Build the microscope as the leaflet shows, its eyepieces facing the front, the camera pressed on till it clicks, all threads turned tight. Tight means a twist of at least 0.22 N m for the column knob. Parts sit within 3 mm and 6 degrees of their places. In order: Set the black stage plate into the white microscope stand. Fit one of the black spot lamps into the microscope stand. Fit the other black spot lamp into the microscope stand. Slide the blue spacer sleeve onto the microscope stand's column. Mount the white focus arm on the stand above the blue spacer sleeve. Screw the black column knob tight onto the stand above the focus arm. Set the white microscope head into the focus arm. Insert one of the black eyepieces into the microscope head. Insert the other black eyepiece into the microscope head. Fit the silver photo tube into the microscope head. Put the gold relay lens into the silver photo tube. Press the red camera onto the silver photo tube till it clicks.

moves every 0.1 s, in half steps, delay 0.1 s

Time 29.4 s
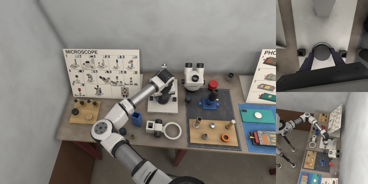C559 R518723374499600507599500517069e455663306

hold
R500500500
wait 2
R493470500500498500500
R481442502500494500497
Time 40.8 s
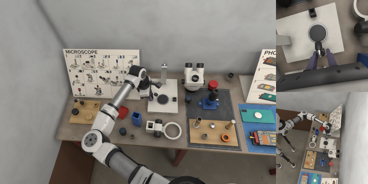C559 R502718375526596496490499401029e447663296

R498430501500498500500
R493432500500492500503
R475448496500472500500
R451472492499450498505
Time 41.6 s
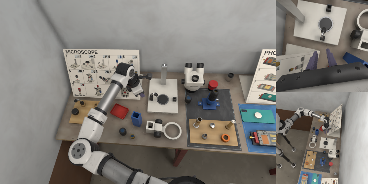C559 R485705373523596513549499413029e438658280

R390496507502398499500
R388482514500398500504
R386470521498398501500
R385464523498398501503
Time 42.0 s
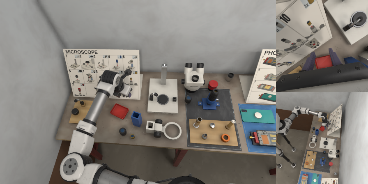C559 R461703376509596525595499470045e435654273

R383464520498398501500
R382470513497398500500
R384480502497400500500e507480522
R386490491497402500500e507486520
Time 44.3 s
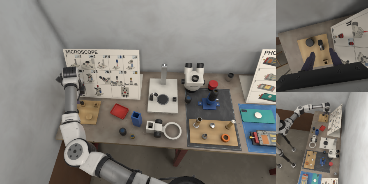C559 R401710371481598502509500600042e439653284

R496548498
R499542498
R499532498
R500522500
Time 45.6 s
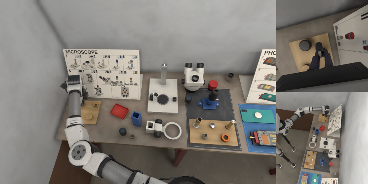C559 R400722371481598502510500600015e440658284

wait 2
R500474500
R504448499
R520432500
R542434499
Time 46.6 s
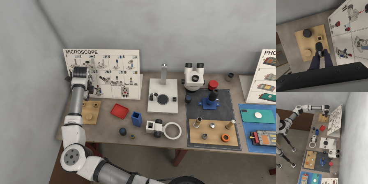C559 R419705370479598502510500599015e437651278

R628486494500500503500
R630488493
R630490490
R630490487500498500500
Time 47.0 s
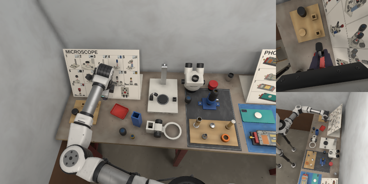C559 R446702369477597503510500599015e438651280

R630492487e514472535
R630494487500500500500e516462541
R630494490
R630496490500500500500e530468557
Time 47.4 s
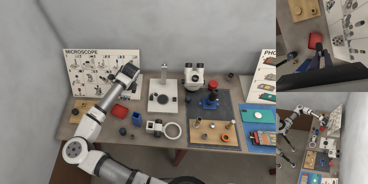C559 R474700365476597503510500600015e441646288

R631500492498500501500e539468566
R630502493e547460570
R630508497e559470576
R628506504e566482578
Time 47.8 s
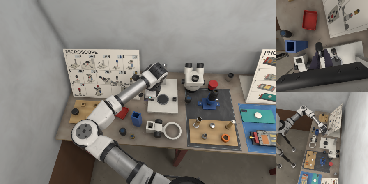C559 R501700364475597502510500600015e451638303

R626512505500500500500e572510579
R619516509e575516574
R596526508
R570532507
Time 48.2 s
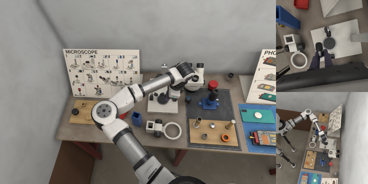C559 R527704365474597502510501600015e467640318

R538534504
R516530501
R503518500
hold
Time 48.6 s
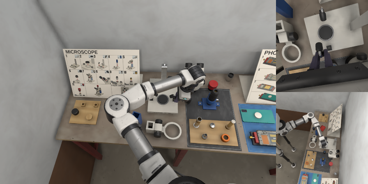C559 R535710365474597502510500600015e470644321

hold
hold
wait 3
R498502521500498500500
R499504538
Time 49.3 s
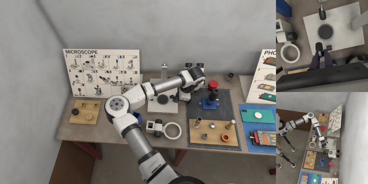C559 R534711366474597502510500600015e471644322

R499512536
R500518523
R500512510
hold
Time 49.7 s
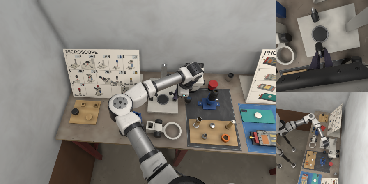C559 R534713372474597502509501600015e473645323

hold
R500500500
R500504500
R500510500
R500512500
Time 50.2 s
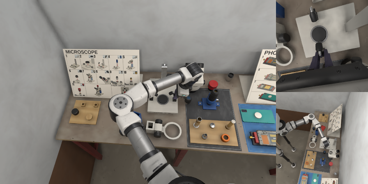C559 R534714372474597502509500600015e473646323

R500512500
R500510500
R500510500
R500512500
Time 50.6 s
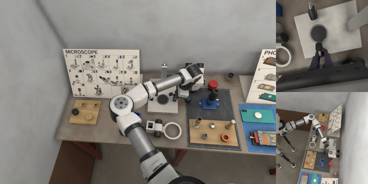C559 R534716372474597502509500600015e474647324

R500512500
R500512500
R500510500
hold
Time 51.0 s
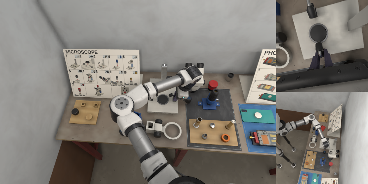C559 R534718372474597502509500600015e474648324

hold
R500506500500500500514
R500504500
hold
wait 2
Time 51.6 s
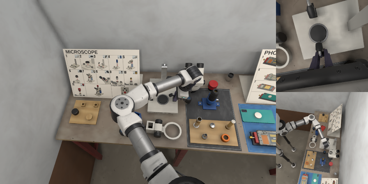C559 R534719372474597502509500600023e474648324

hold
hold
hold
R500474500
R499448498
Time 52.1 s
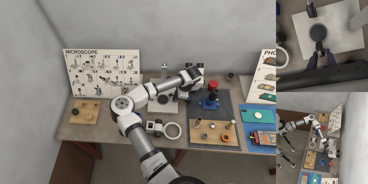C559 R534719372474597502509500600029e474647324

R497430500500502500500
R493430498501508502505
R480436490502524506500
R463448480503542510515
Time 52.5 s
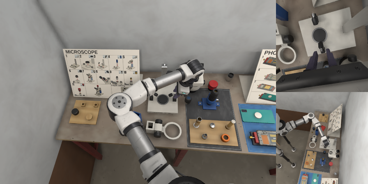C559 R533704372474596504514499599029e471638322

R442464473504564515500
R427478470508582517511
R411484472512592519500
R400484473516596518511
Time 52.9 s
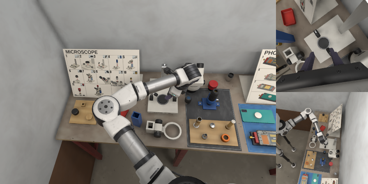C559 R520697366471593524561499580055e455630306

R392484476518596514500
R389482475518594511507
R397482462520588507500
R409484446521580504500e456506278
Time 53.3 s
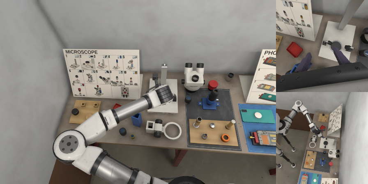C559 R497694361490585551598499521073e435630266

R428484424518568501500e488494287
R444486409517558500500e517480305
R461498414515544496500e527492340
R473512430510530497500e525514384
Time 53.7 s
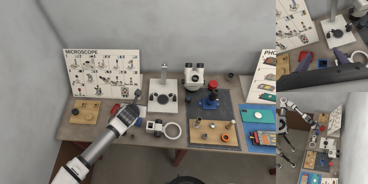C559 R483690344517577562596500474073e436627225

R486524461506518498500e513524438
R494528485e504518482
R498520497e498512497
R500508500
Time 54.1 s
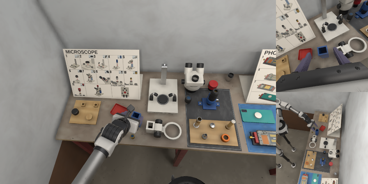C559 R480695337525574563593500463073e437632217

hold
hold
hold
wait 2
R506514515500502500489
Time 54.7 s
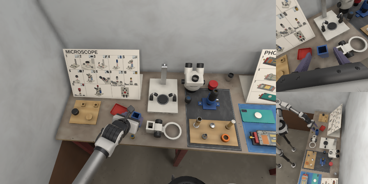C559 R480695337525574562593499463073e437632217

R513530530500502500485
R512540529
R506542515
R501534504
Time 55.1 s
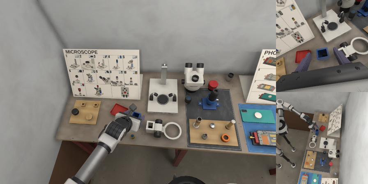C559 R483702342526574562593499462071e434637224

R501524502
R500512500
hold
hold
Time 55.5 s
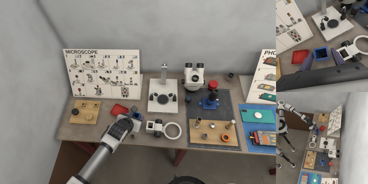C559 R483706342526574562593500462058e434640225

R500500500500500500460
R500500500500500500460
R500500500500500500460
hold
R500500500500500500460
R500500500500500500460
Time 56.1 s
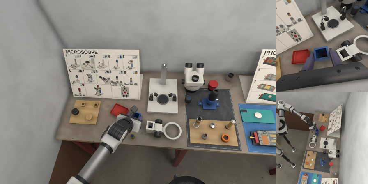C559 R483706342526574562593500462041e434640225

hold
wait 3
R502472503
R506442511500498500500
R515420534501494502500e498446531
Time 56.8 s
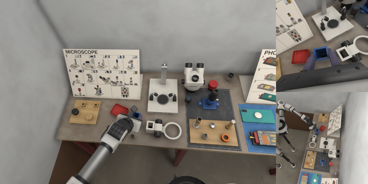C559 R483702343525574562593499463040e434636226

R526412555500492500500
R534414572500488500500
R537420580502486499500
R538422584503486500500
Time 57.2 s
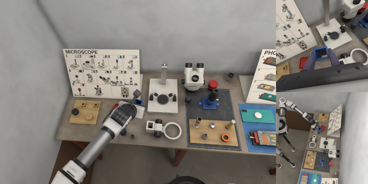C559 R489685355520575563595500470040e434625242

R538422584503486500500
R540422583500486500500
R538424581500486500500e519484598
R536426578502486499500e521490592
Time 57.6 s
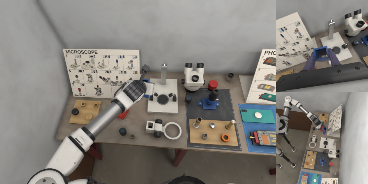C559 R497668373514575565598500480040e438617264

R533432570503488500500e522496583
R528442557503490500500e523500570
R522456546500492500500e522500556
R514468535500494500500e519492538
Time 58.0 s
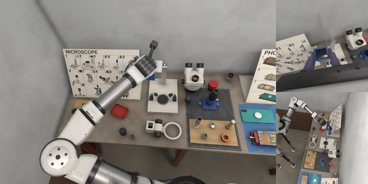C559 R504655387508574566599500488040e443617279

R511476524e515488524
R506486511503498500500
R502496503
hold
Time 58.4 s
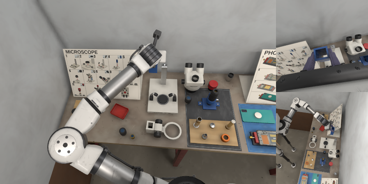C559 R506651391506574567600500490040e445615282

hold
hold
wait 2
R516500515
R534500529
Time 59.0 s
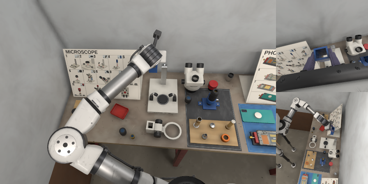C559 R506651392506574567600500491040e445615284

R547500540500498500500e527518562
R550502543e529528568
R548508541
R542514536500500500500
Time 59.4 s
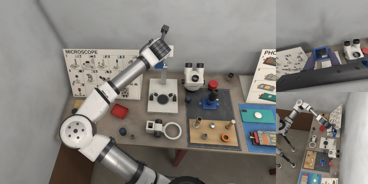C559 R516652401506574567600500491040e452618297

R526524521
R509532506
R502532499
R499524498
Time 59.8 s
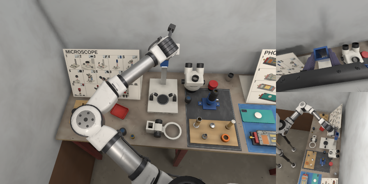C559 R520658404506574567600500492040e454621301

R500516500
R499514498
hold
hold
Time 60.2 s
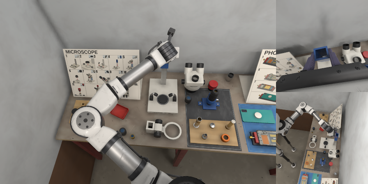C559 R521661404506574567600499491040e453622301

hold
R498502497
R498520497
R498542497
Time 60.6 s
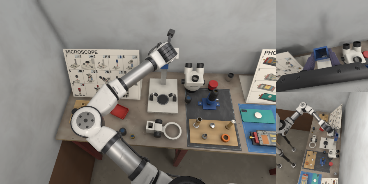C559 R521663404507573568600499491040e453623301

R498556497
R496560498
R496564498
R496572498
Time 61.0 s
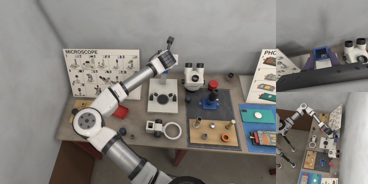C559 R521675405507574567600499491040e452629302

R498572497
R498568497
R496566498
R496564498
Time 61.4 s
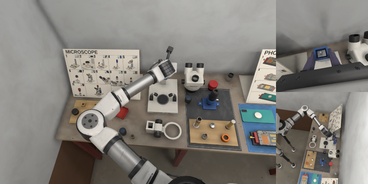C559 R521689405506574567600500491040e452637304

R496558498
R496550498
R496536498498498501500
R496524498
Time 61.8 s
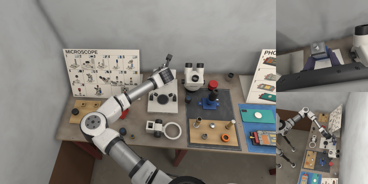C559 R521700405506574567600500491040e452643304

hold
R496504498
hold
hold
R500500500500500500500
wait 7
R500500500500500500513
R500502500
R497502500498500501500
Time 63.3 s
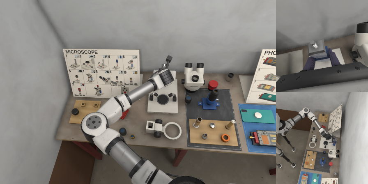C559 R521701405506574567600500491040e452644305

hold
hold
hold
R500478493
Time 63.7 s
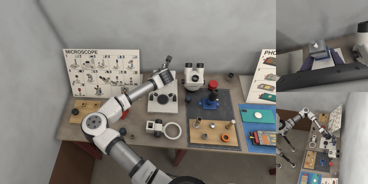C559 R520701405505575566600501491053e452644305

R499456486
R497442480
R496440475500496500503
R494446462497486500500
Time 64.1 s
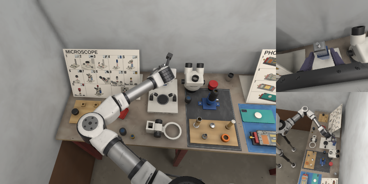C559 R520690400505575566600501492053e450638302

R488460444497474500509
R478488424494456499500e496470488
R470516407490440497507e504480499
R468532394490428497500e505492506
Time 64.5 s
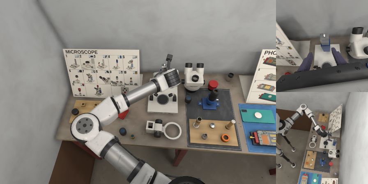C559 R516687385486578561597500522070e449632299

R467540385489422496508e507506512
R467540380491420494500
R469542378491422494503e510504513
R471540384492424493500e509470506
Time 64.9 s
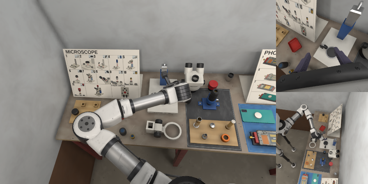C559 R509695360460582540570499571081e450633301

R473536390494428492500e512448499
R479532401494436492500e504470495
R481530414495444494500e501484494
R485536434495456494500e502486496
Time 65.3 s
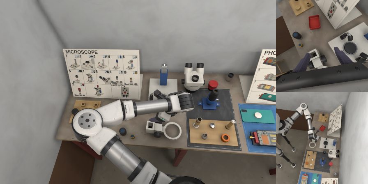C559 R504702339451585516530499595081e451626300

R491540452496468495500e500500500
R497538472498482497500
R499530488
R498518497500498500500
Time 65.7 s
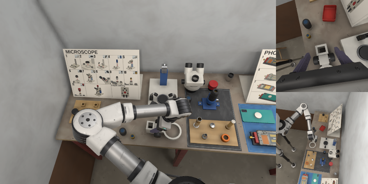C559 R502709332451587507515500599081e451628300

R500506500
hold
hold
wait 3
R486518501500502500488
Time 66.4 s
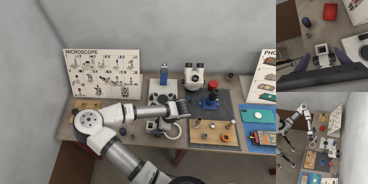C559 R502710332450587507515500599081e451628300

R474536502500502500484
R477544502
R487544502
R494538499
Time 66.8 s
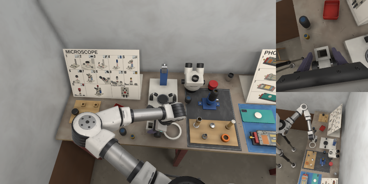C559 R498718332450586508516500599065e449632299

R499526498
R500512500
R500504500
hold
